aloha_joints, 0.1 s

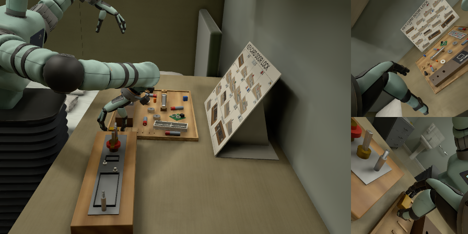R joints 83 70 -76 103 -106 125 8, 412 -263 847, 0 0 -100, -100 2 0, 41, tips 13 13 105, 20 66 105, 5 66 105. L joints 138 78 -82 139 126 -101 123, 383 131 1084, 0 0 -100, -100 0 0, 81, tips 13 10 103, 18 -89 104, 3 -90 105. Torso joints 169. Base. Camera 474 -1218 1327, 13 90 -41, 99 -12 5
[2.401, 1.360, -1.426, 2.435, 2.199, -1.765, 2.151, 1.00, 0.013, 0.010, 0.103, 0.018, -0.089, 0.104, 0.003, -0.090, 0.105, 1.447, 1.216, -1.333, 1.793, -1.856, 2.181, 0.137, 0.51, 0.013, 0.013, 0.105, 0.020, 0.066, 0.105, 0.005, 0.066, 0.105, 0.169, 0.000, 0.000, 0.000]

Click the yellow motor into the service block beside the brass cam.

[2.401, 1.360, -1.426, 2.434, 2.199, -1.765, 2.151, 1.00, 0.013, 0.010, 0.103, 0.018, -0.089, 0.104, 0.003, -0.090, 0.105, 1.446, 1.215, -1.334, 1.792, -1.856, 2.180, 0.137, 0.48, 0.013, 0.015, 0.105, 0.020, 0.064, 0.105, 0.005, 0.064, 0.105, 0.169, 0.000, 0.000, 0.000]
